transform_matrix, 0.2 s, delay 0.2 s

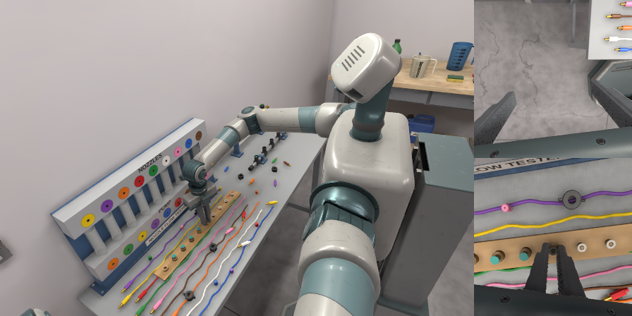R 576 -20 28, 0 0 -100, -42 -91 0, 14. L 397 602 261, 0 0 -100, 0 -100 0, 128. Base. Camera 76 613 876, 38 -73 -57, -91 -40 -9
right matrix: 0.909 -0.416 -0.005 0.576 -0.416 -0.909 -0.002 -0.020 -0.004 0.004 -1.000 0.028; gripper: 0.014
left matrix: 1.000 0.001 -0.001 0.397 0.001 -1.000 -0.002 0.602 -0.001 0.002 -1.000 0.261; gripper: 0.128
base: 0.000 0.000 0.000

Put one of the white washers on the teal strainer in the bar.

right matrix: 0.910 -0.415 -0.005 0.572 -0.415 -0.910 -0.002 -0.050 -0.004 0.003 -1.000 0.068; gripper: 0.010
left matrix: 1.000 0.001 -0.002 0.397 0.001 -1.000 -0.002 0.602 -0.002 0.002 -1.000 0.260
